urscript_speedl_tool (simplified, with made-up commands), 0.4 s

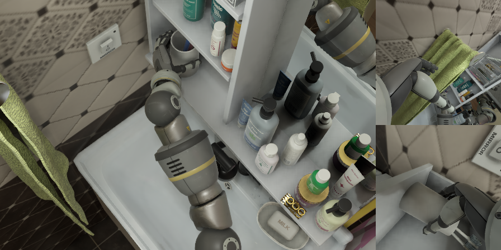R 5 1044 624, 65 34 67, -73 6 68, 75, tips 12 -4 105, 18 85 106, 4 82 105, -10 81 103, -23 79 90. L -306 679 184, 86 14 49, 50 -6 -86, 81, tips 13 10 103, 18 -89 104, 3 -90 105, -11 -90 102, -24 -88 86. Camera 2186, 1 92 39, 100 -2 0

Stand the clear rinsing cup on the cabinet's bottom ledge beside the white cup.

right: speedl(in_tool([0.007, 0.000, -0.027, 0.00, 0.00, 0.00]), a=5)
right: rq_move(0)
right: set_thumb([0.000, -0.006, -0.003])
right: set_index([-0.002, 0.007, -0.003])
right: set_middle([-0.003, 0.011, 0.000])
right: set_ring([0.000, 0.009, -0.002])
right: set_little([0.000, 0.008, -0.005])
left: speedl(in_tool([0.000, 0.000, 0.000, 0.00, 0.00, 0.00]), a=5)
left: rq_move(0)
left: set_thumb([0.000, 0.000, 0.000])
left: set_index([0.000, 0.000, 0.000])
left: set_middle([0.000, 0.000, 0.000])
left: set_ring([0.000, 0.000, 0.000])
left: set_little([0.000, 0.000, 0.000])
